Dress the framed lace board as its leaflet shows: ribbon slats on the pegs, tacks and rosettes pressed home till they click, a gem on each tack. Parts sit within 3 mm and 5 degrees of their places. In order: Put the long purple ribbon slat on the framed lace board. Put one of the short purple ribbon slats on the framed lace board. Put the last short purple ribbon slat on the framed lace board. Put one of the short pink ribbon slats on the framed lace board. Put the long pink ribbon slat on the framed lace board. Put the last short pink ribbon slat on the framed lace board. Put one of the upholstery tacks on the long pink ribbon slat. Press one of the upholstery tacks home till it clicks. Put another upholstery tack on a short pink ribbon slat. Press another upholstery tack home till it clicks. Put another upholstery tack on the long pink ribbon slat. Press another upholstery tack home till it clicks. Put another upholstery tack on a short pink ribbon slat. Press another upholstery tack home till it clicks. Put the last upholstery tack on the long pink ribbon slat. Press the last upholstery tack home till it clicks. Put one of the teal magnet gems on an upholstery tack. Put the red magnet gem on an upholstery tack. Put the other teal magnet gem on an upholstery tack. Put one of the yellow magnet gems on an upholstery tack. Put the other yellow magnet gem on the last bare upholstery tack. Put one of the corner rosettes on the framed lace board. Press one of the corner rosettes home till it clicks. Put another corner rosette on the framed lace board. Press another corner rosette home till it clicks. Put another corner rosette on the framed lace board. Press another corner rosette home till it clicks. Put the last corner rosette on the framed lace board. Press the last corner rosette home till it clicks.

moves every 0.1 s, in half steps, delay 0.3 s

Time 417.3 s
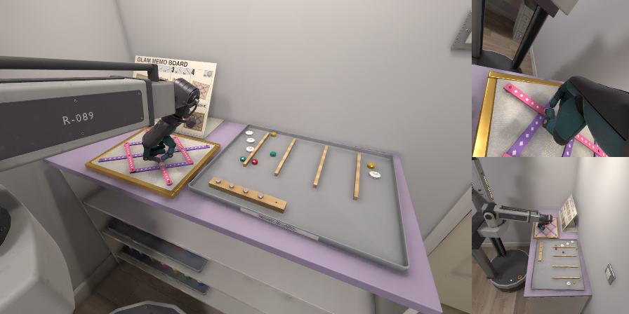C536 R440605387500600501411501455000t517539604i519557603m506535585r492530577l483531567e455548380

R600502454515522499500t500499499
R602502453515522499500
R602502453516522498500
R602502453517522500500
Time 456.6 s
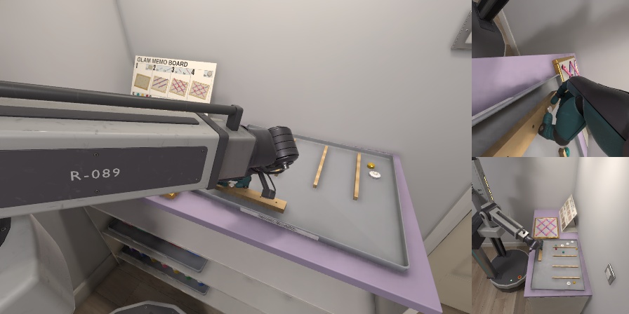C536 R496610364505590542401500512006t518530604i518566605m507537587r491532578l482533570e502555331

hold
Rt500502500i500499501
Rt500505500i501496500
hold
Ri501495499
Ri500495499
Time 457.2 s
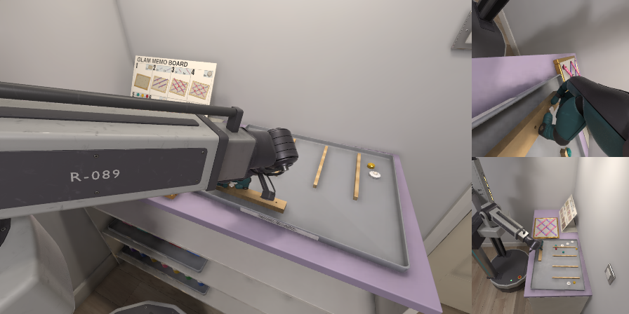C536 R496611364505590542401500512005t518530604i518565605m507537587r491532578l482533570e502556330

Rt499501500i500495499
Rt500498499i500499500
Rt500500498i500500499m500499497r500499497l501499498
Rt501502498i501498499m500498496r500499496l501499497
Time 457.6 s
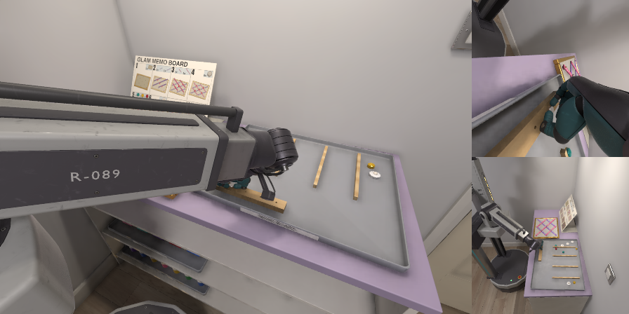C536 R496611364505590542401500512000t518534604i519560604m507537587r491532578l482533570e502556330

Rm500498496r500499496l501499496
Rt500503500i500497499m500498496r500499496l501499497
Rt500502500m500499496r500499496l501500497
Rr500499496
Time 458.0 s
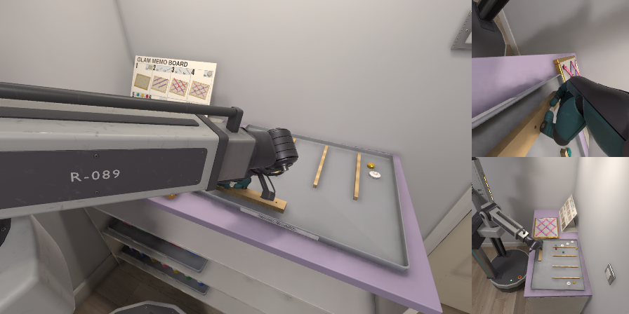C536 R496611364505590542401500512000t518534603i519559604m507535584r491531576l482532568e502556330

Rm500500497
R501500502
R501498502
R501494502
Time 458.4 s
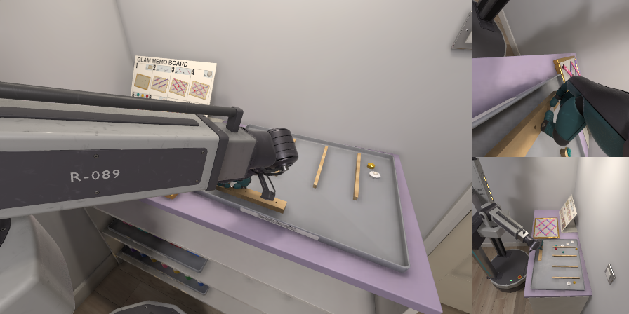C536 R496611364505590542401500512000t518535604i519559604m507534580r492530572l483531564e502555330

R501492502
R501490502
R501488502
R503484501
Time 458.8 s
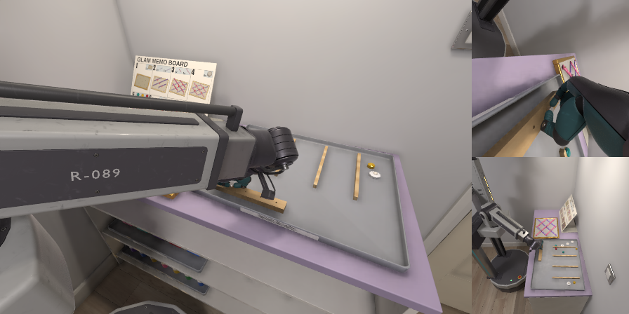C536 R496610364505590542401500512000t518535605i519559604m507534578r492530571l483531564e502555330

R503480501
R501478502
R499474503
R488466508498498501500
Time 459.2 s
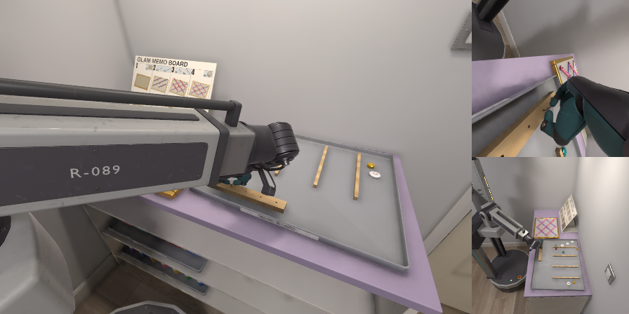C536 R496607364505591542401500512000t518535605i519559604m507534578r492530571l483531564e502553330

R473460518498494501500
R445474537498486501500
R421490552498482501500
R406500559500480500500
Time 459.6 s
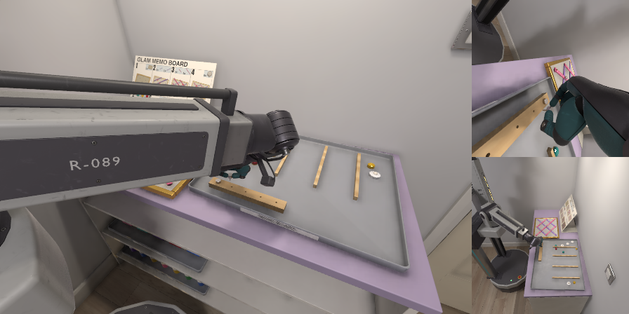C536 R494601365505591542401500511000t518535605i519559604m507534578r492530571l483531564e501548331

R403500560500480500500
R402500558501480502500
R401500557501480502500
R400502553501480502500
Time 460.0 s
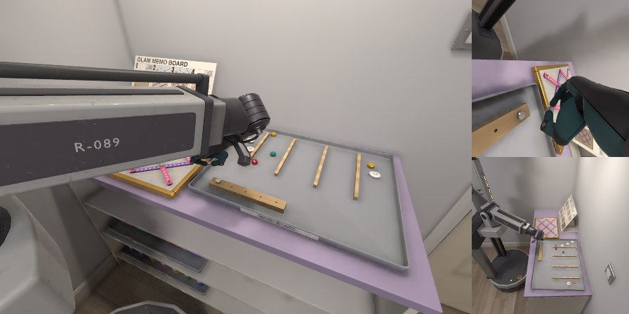C536 R477598375500591541400501498000t518535605i519559604m507534578r492530571l483531564e489545341

R399500551501480502500
R398500547501480502500
R397500545501480502500
R394500542501480504500
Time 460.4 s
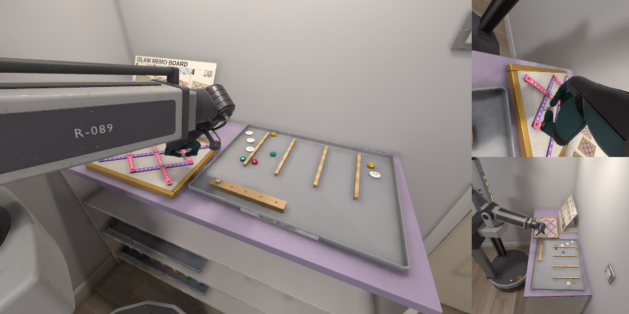C536 R456598386494592540401501484000t518535605i519559604m507534578r492530571l483531564e474544353

R393500540501480504500
R394500536503480503500
R394500536503480503500
R401500531503482503500
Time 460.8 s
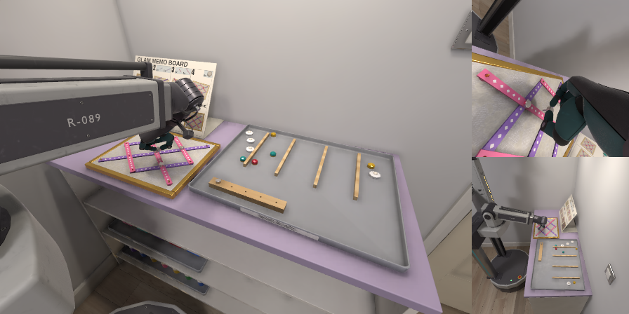C536 R434598395488592538405500470000t518535605i519559604m507534578r492530571l483531564e458544364

R412504527503484501500
R440518517501488502500
R470530511
R491524505501498504500
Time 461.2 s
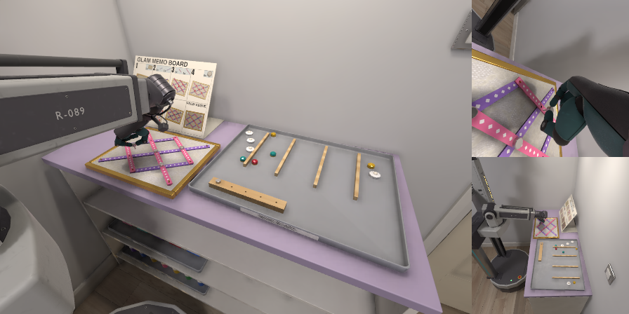C536 R412598402483591538410501457000t518535605i519559604m507534578r492530571l483531564e441545373

hold
hold
hold
hold
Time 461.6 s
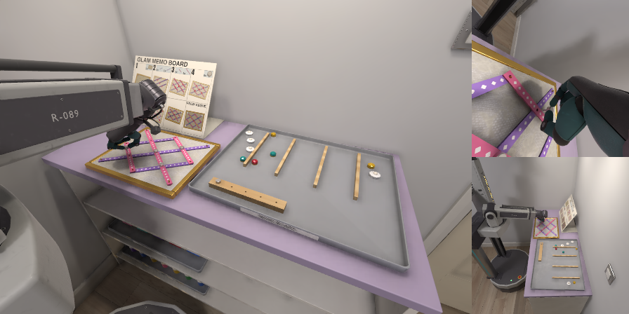C536 R405603403480591537412500453000t518535605i519559604m507534578r492530571l483531564e434549377

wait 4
R506508498
R509514497
R508514497
R504510499
R501508502
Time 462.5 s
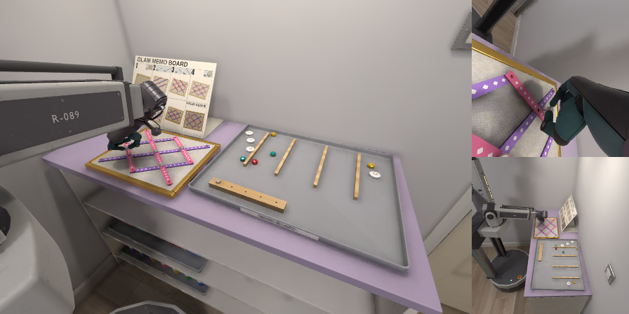C536 R406604403480591537411500453000t518535605i519559604m507534578r492530571l483531564e435549377

R499508503
R499506503
R502506499
hold
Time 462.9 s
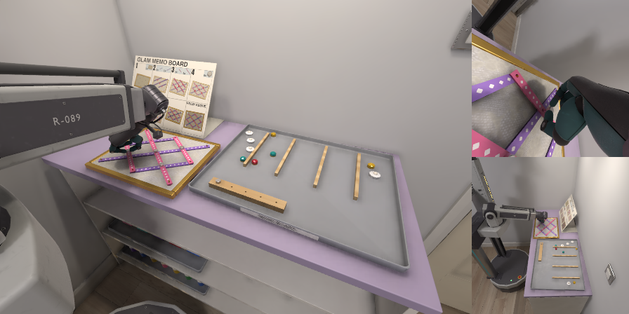C536 R406606403480591537412500453000t518535605i519559604m507534578r492530571l483531564e435551377

hold
hold
R503502501
R504506501
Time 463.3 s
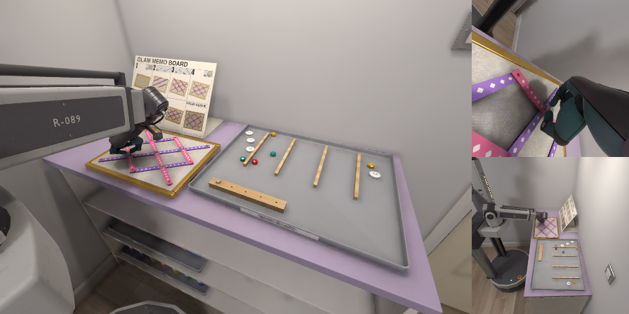C536 R406607403480591537411500453000t518535605i519559604m507534578r492530571l483531564e435552377

R503506501
R500506500
R500504500
R503504501
R503502501
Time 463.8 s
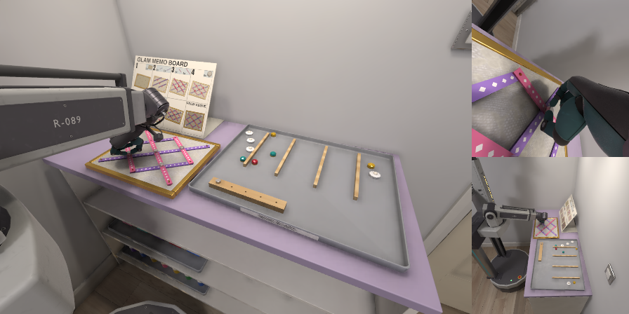C536 R406608403480591537411500453000t518535605i519559604m507534578r492530571l483531564e435553377

hold
hold
Ri500499500
Rt500501500i500501500r500500501
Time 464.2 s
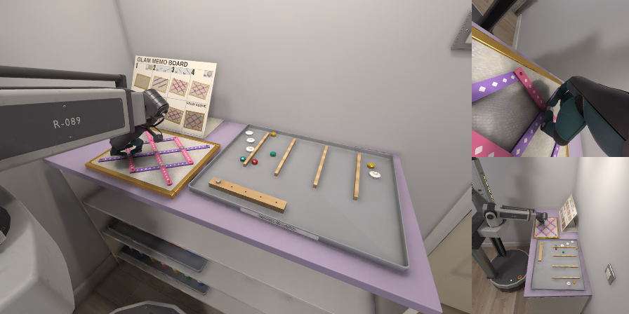C536 R406609403480591537412500453000t518535604i519559604m507534578r492530571l483531564e435554377

Rt500499500r500500501
Ri500501500r500500499
Rt500498500i500501500r500500499
Rt500497500i499503501m500500501r500501500l500500501
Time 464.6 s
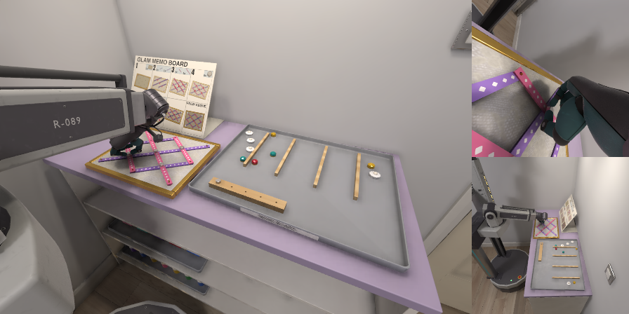C536 R406609403480591537412500453000t518535604i519560604m507534578r492530572l483531564e435554377

Rt500496501i499505501m500500502r500500501
Rt500497500m500501503r500501503l500500502
Rm500501503l500501502
Rm499501503r500501503l500501502
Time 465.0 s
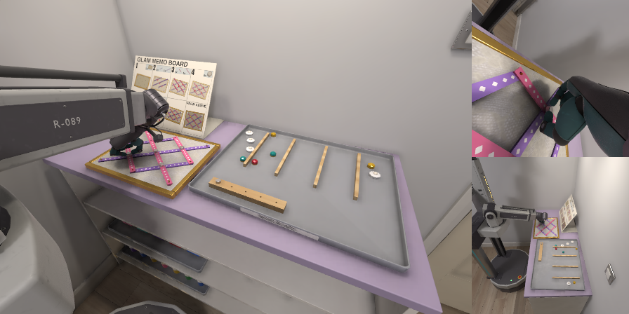C536 R406609403480591537412500453000t518533604i518562604m507534579r492530572l483531564e435554377

Rm499501503r499501503l500501505
Rm500501503
Rm500501503l500500502
Rl500500502
Rm500501502
R502498499
R502494499m500500501
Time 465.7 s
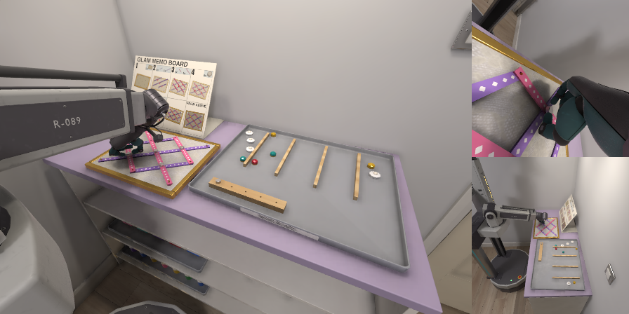C536 R406609403480591537412500453005t518530604i518565605m506536585r491532578l482532570e435554377

R503490501
R503488501
R503490501495500498500t500504499i501496499
R501496502484500491500t500505500i501495499
R499500504476500487500
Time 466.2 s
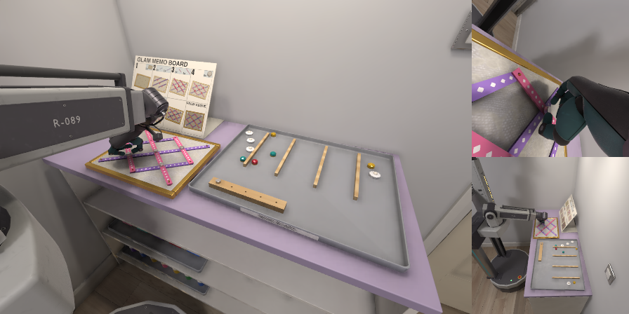C536 R406608403480591537412500453006t518530604i518565605m506536587r491532578l482532570e435553377

R499500504474500486500i501495499
R499500504472500487500i500496499
R501500504472500487500t499502500
R501500504474500486500t500503500
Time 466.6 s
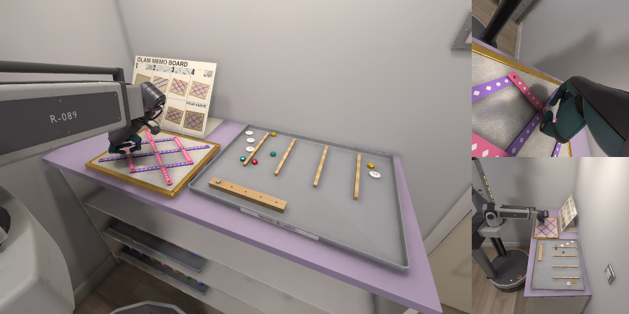C536 R406607403486596526411500453000t518535604i519561604m506536587r491532578l482532570e433551381

R501500502474500486500t500502499
R501502502479500488500t501503497i501495498m500500499r500499498l501500499
R501506502t500500499i500499500m500500501r500499500l500501501
R503510501t500501500i500499500m499500500r500500499
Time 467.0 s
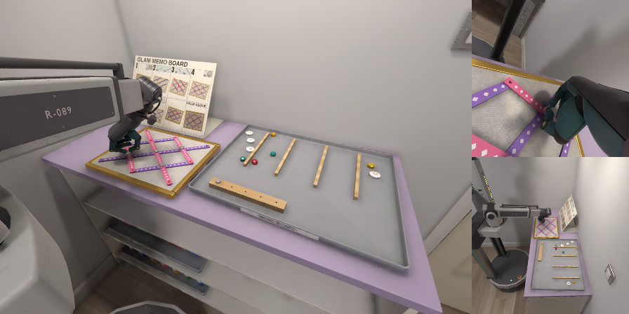C536 R406607403497600507412500453000t518537605i519557603m506536587r491532578l482532570e429550391

R503510501i499502501m500500501
R503510501t500501501r500500499
R502512499i500502501
R502516499
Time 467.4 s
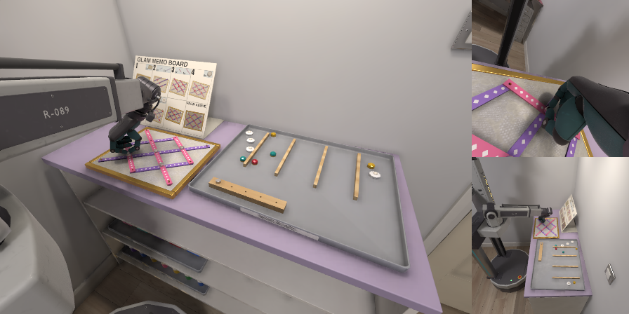C536 R406609403501600500412501453000t518538603i519555603m506536587r491531578l482532570e427551395

R500518500498500501500t500500502
R501516502i499503503
hold
hold
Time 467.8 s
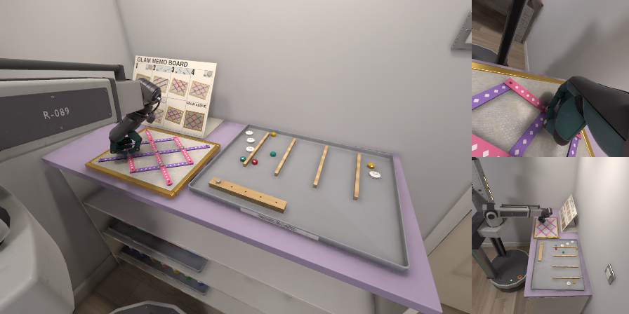C536 R406609403500600500411501453000t518539602i520556602m506536587r491532578l482533570e427552395

R502510499t500499503i499503504
R500504500t500499504i499504505
R500496500t500499504
R501490502t500499504
R503486501i499504503
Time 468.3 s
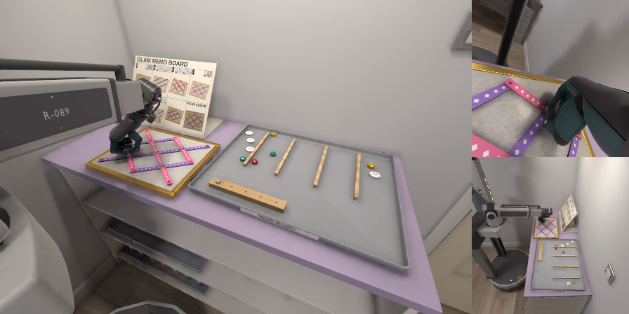C536 R406609403500600500411500453000t517540602i520556602m507536587r491532578l482533570e427553396

R506480500t500498500i500501499
R521472494504504501500t500495499i499503498
R541470490506508500500t500492498i499505499
R570480481510514499500t500492498i499506500
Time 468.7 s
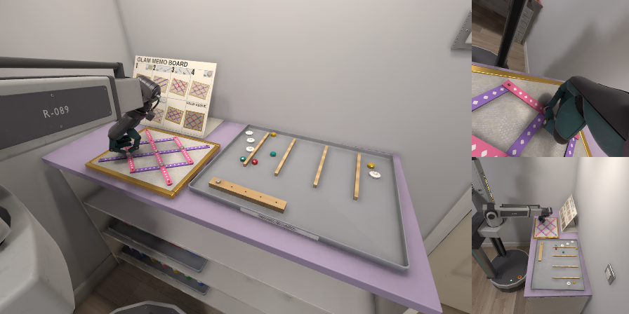C536 R406607403500600500412500453000t517538606i519560606m507536587r491532578l482533570e427551396

R595494475515520499500
R607500468517522500500
R609500465515522501500i500501500
R610500463515520499500
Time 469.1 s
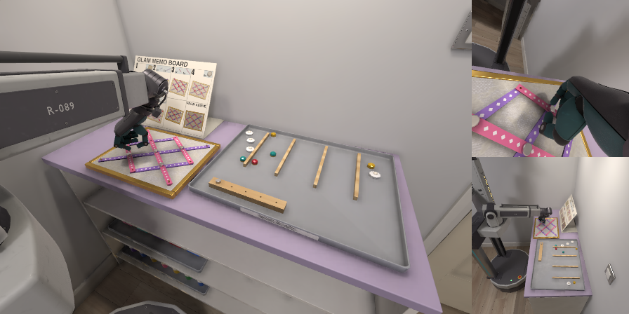C536 R416602401501600506408503460005t517531604i518565605m507536587r491532578l482533570e434546390

R609502461515520499500
R606502458515520501500
R605502454515522501500
R603502450515522501500
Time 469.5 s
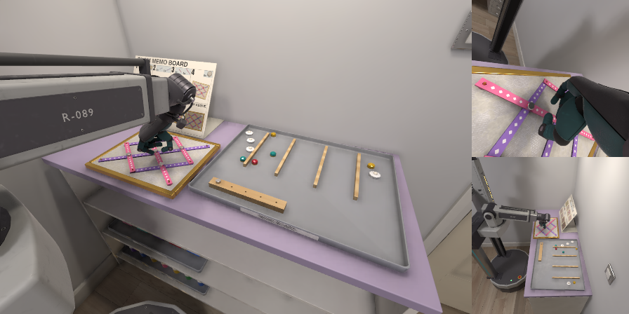C536 R439602394501599517403506476007t518529604i518566605m507536587r491532578l482533570e453545375

R602502447515520501500
R601502445516520503500
R599502443516520503500
R591502444516520503500
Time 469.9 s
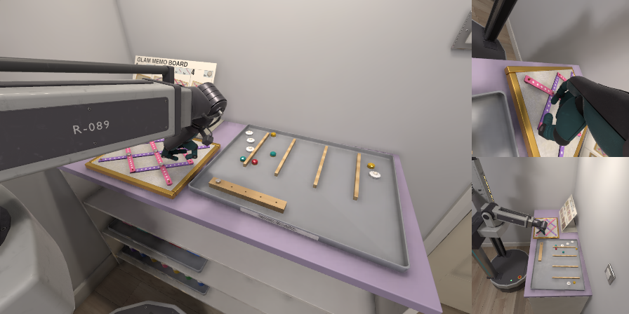C536 R460602384503596528401505491007t518529604i518566605m507536587r491532578l482533570e470545359

R580504450514518503500
R559512464510514503500
R539518478505508502500
R519514489502504499500
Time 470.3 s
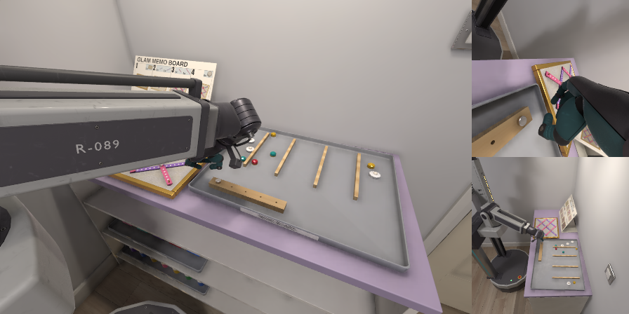C536 R479602373504592539400502506007t518529604i518566605m507536587r491532578l482533570e486547342

hold
hold
hold
hold
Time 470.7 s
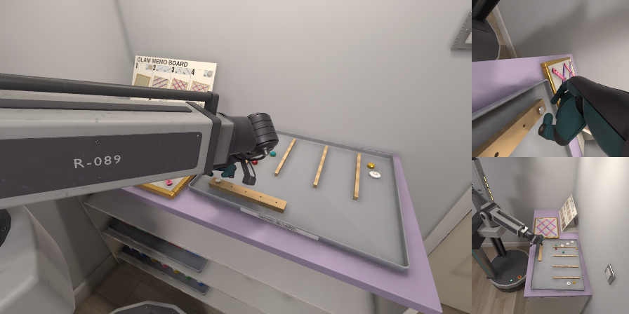C536 R486605369505590542401500512007t518529604i518566605m507536587r491532578l482533570e493550334

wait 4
R503506501
R503514501
R501516502501500502500
R501516502
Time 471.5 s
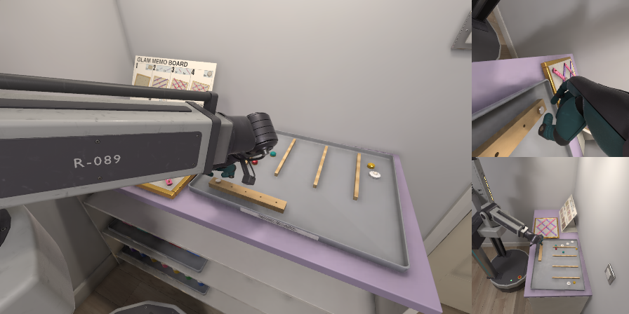C536 R486605369505591542401501512007t518529604i518566605m507536587r491532578l482533570e492550334

R503516501
R503518501
R501516502
R501512502
